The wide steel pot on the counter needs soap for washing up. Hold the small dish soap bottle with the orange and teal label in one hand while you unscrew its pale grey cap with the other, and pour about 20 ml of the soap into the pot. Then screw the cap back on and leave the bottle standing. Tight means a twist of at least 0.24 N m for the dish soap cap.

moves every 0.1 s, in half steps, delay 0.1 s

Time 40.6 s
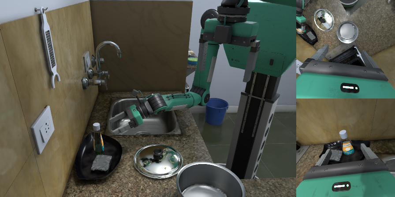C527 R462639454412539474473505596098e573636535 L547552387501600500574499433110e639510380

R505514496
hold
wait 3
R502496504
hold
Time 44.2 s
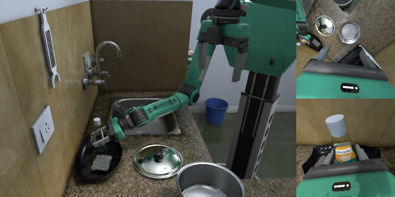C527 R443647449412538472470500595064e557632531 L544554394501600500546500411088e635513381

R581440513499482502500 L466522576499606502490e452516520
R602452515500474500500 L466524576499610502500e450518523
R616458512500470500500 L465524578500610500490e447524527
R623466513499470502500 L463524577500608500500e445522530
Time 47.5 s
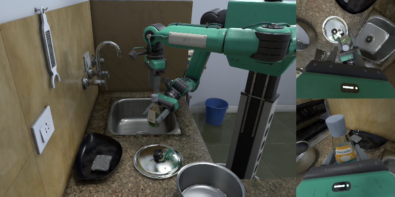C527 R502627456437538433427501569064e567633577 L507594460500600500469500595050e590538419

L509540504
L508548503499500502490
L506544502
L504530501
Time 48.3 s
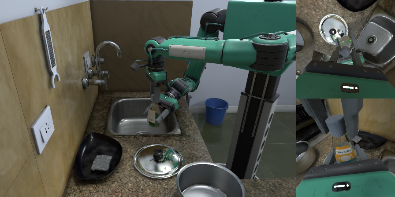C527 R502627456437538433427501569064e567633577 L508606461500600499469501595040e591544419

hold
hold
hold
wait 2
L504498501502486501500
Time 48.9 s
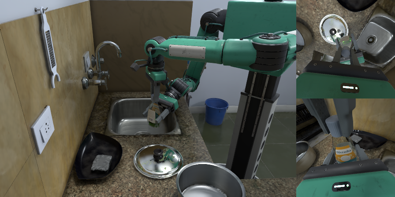C527 R502627456437538433427501569064e567633577 L508606461500600499469501595027e591544419

L504498501502470501500
L503498500502448501500e500496500
L503496500502426501500
L503496500500402500500
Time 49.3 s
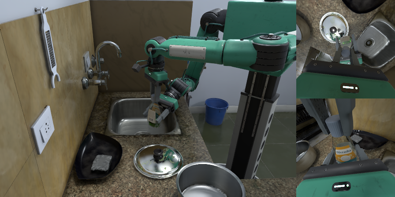C527 R502627456438538432426501568064e566633577 L508606461500600500452500588027e591544419

L504496501500386500500
L504496501502378501500e499504502
L504496501502376501500
L503496500502376501500e499500502
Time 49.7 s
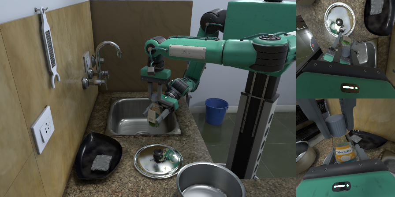C527 R502627456437538433427500569064e567633577 L508606461500600500404500530027e591545419

L503498500502374501500
L503496500500374500500
L504496501500376500500e502502501
L506496499502376501500
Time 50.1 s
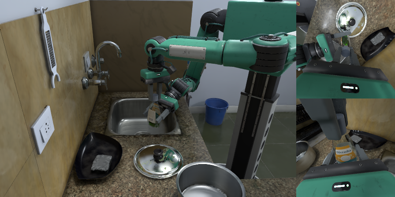C527 R502627456436538433427500569064e567633577 L508606461500600500417500444027e591546419

L506496499502376501500
L506496499502376501500e500504500
L504496501500376500500
L504496501501378498500e500500503
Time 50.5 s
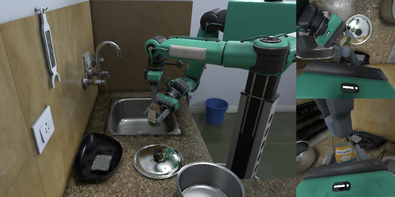C527 R502627456436537433427500569064e568633577 L508606461500600500492500400027e591546418

L504496501503378500500
L504496501502376501500
L504496501500374500500e500504503
L504496501500376500500
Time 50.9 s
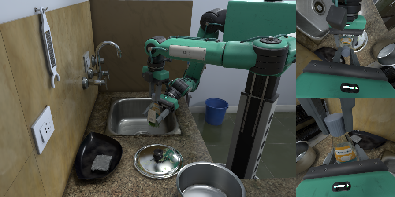C527 R502627456437538433427500569064e567633577 L508606461500600500572500430027e591547419

L504496501502376501500
L504494501502378501500e499504502
L504492501502382501500
L504492501500400500500
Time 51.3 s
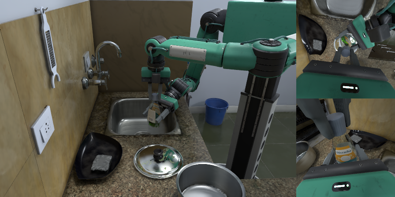C527 R502627456437538432427501569064e567633577 L508605461500600500599500512027e591548419

L503494502501422498500
L504498501500456500500e498498503
L504498501502484501500
hold
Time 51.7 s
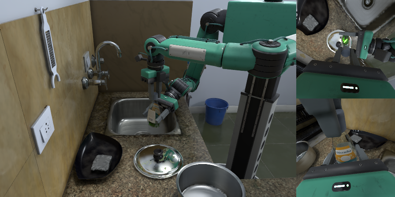C527 R502627456437538433427501569064e567633577 L508605461500600500577500563027e591548419

L503498500500500500500
hold
L503496502
L504484501
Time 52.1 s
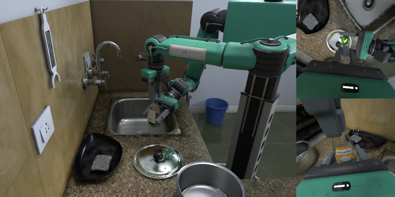C527 R502627456437538433427501569064e567633577 L508605461500600500577500564027e591548419

L504470501
L503462500
L504462501
L504474501
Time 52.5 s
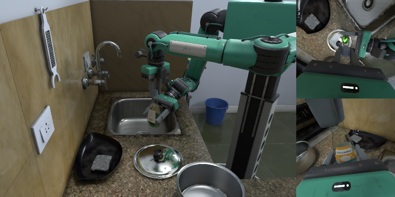C527 R502627456437538433427501569064e567633577 L508600461500600500577500564027e591546419

hold
L503498500
hold
R504498498 L503494500
R511496491502498504500 L504476501
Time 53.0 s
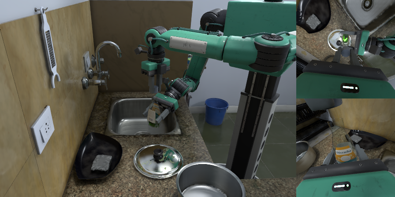C527 R502627456437538433427501569064e567633576 L508597461500600500577500564027e591544418

R524496480505496506500 L504452501
R540496460510494510500 L504414501
R555494438512492514500e476504454 L504384501e495436507
R559494419516488519500 L504368501e496424512
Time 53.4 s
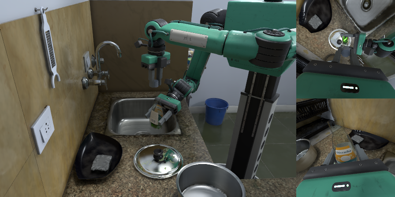C527 R506627451437538432426495567064e567634573 L508588461500600500577500564027e591540418

R555494407520484524500e448500425 L504370501e496424517
R549494398522484525500e437494412 L503386502e499420519
R542494395523484526500e423482405 L503404502e503416519
R538494393528482527500e420474398 L503432502e506434516
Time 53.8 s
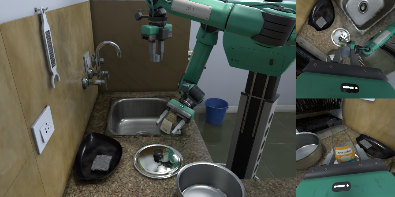C527 R518626430437537432422472556064e555633553 L508560461500600500577500564027e591519422

R534494395529482528500e408460394 L504456501e505460511
R531496400531482532500e400444391 L506480499e501484506
R525500408536482535500e400428391 Le500496503
R515502425540484537500e413422398
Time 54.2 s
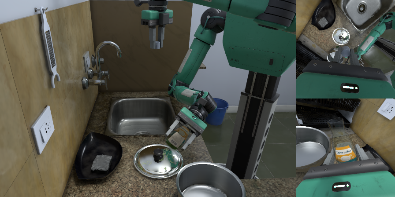C527 R525625408437538432426444537064e536623530 L508552461500600499577500564027e592513423

R507502444540486537500e430424412
R502504462540490537500e441426424
R497506473539492539500e448424427
R493506483539492539500e455422435
